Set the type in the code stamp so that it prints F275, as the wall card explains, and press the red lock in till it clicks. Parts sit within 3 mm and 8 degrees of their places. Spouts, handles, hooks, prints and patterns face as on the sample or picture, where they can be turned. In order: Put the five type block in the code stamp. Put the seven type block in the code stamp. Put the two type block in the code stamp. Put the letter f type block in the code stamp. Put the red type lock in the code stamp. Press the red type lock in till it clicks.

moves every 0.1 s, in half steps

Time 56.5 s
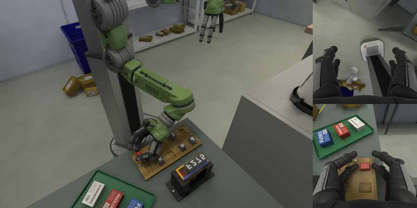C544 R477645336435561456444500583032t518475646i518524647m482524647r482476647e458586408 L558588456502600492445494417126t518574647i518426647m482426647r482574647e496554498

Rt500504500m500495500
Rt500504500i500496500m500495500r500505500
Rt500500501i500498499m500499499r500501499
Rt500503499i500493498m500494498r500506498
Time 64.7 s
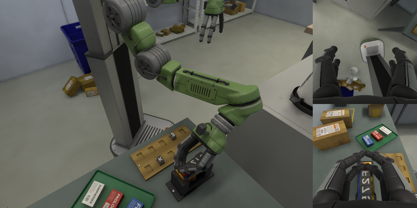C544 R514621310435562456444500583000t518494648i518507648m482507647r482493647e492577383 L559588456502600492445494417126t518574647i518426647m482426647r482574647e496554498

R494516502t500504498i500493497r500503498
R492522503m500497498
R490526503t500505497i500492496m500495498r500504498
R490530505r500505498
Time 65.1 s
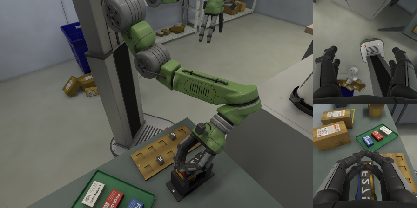C544 R514621310435561455444502583000t518494647i518506648m482507646r482492646e492577383 L558588457502600491445494417126t518574647i518426647m482426647r482574647e496554498

R490532505i500493497
R490530503504500502500
R492528503t500504498
R494520502
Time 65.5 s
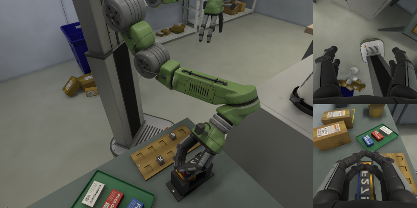C544 R514621310435561454444502582000t518494647i518506647m482506645r482492646e492577383 L558588457502600491445494417126t518574647i518426647m482426647r482574647e496554498

R496512500i500494497
R498504500t500504498
R500494500
R500484500
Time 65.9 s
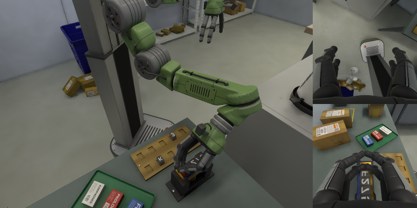C544 R514621310435562456444500583000t518494647i518506647m482506646r482493646e492577383 L559588456502600492445494417126t518574647i518426647m482426647r482574647e496554498

R498480500t500503498r500504499
hold
Ri500495498
hold
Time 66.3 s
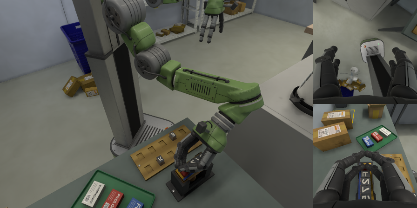C544 R514618310435562456444500583000t518494646i518506647m482506646r482493646e492577383 L558588456502600492445494417126t518574647i518426647m482426647r482574647e496554498

hold
R502482504t500499499i500499499m500500499r500500499
R503462510t500484501i500516501m500515501r500486501
R510442527t500473501i500533501m500531501r500470501
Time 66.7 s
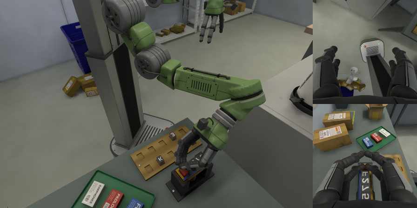C544 R514615310435562456444500583002t518490646i518508647m482508646r482491646e492577383 L559588456502600492445494417126t518574647i518426647m482426647r482574647e496554498

R517432543t500470501i500537500m500535501r500466501
R519448541t500475499
R516470533t500486499
R514482529i500505499
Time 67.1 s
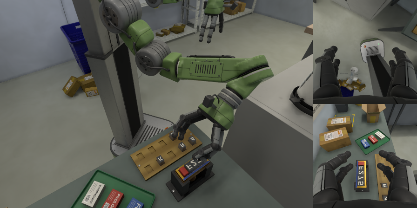C544 R518604319435562455444500583070t518457647i518543647m482541647r482459647e493575386 L558588456502600492445494417126t518574647i518426647m482426647r482574647e496554498

R512482527i500501500
R510480527
R512480531t500501500i500499500
R515482535
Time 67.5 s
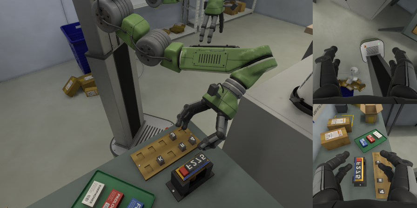C544 R521600325435562456444500583072t518456647i518544647m482543647r482458647e494566388 L559588456502600492445494417126t518574647i518426647m482426647r482574647e496554498

R510486527
hold
R500498502
hold
